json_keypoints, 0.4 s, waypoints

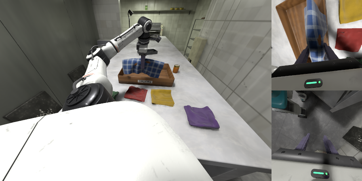R 320 -275 129, 0 0 -100, 100 0 0, 61. L 358 704 177, 14 31 -94, -42 -84 -34, 62. Base. Head 72 38. Camera 97 83 442, 24 75 -62, 95 -31 0
{"right": {"points": [320.4, -274.9, 249.4, 280.0, -275.2, 129.4, 360.9, -274.8, 129.4]}, "left": {"points": [341.1, 667.1, 290.3, 340.5, 669.3, 163.6, 374.6, 738.3, 191.0]}, "base": [0.0, 0.0, 0.000], "head": [1.257, 0.663]}

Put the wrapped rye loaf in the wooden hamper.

{"right": {"points": [320.2, -275.0, 249.4, 279.8, -275.5, 129.4, 360.7, -275.1, 129.4]}, "left": {"points": [353.5, 704.7, 286.1, 360.8, 721.8, 161.9, 389.9, 781.8, 193.9]}}
